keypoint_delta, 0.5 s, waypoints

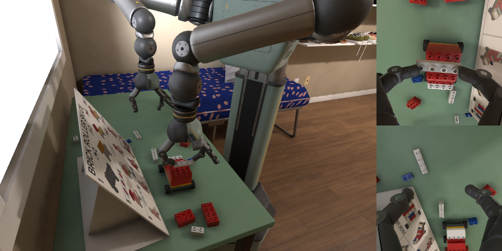R -142 394 802, -1 100 0, 95 1 32, 75, tips 0 -48 145, 23 103 129, 0 45 146, -23 99 132. L 8 412 498, 2 100 1, -96 3 -29, 51, tips 0 35 131, 23 -91 138, 0 -34 132, -23 -90 138. Base. Camera 530, 3 50 86, 100 -5 0

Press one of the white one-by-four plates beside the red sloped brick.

R500500500495501499503501501t500500500i500500500m500501500r500503497 L479519544516501505487501499t500488496i500507504m500518494r500507504 B500500500
